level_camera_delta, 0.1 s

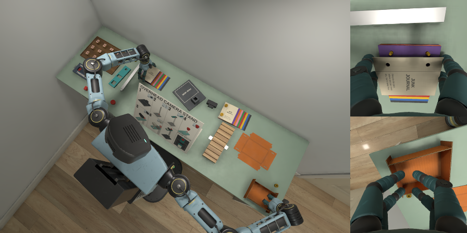R 484 1155 -127, 3 100 9, -68 -5 73, 12, tips 19 -14 131, 19 15 132, -19 14 131, -19 -15 131. L -216 1214 706, -4 100 0, 55 2 83, 112, tips 19 66 131, 19 -69 130, -19 -69 130, -19 67 131. Base. Camera 2009, -2 95 30, 100 2 0

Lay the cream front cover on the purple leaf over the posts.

R510508483496503497501i500501500m500500500r500499500 L500500500500500500493t500493503i500510504m500510504r500493503 B500500500
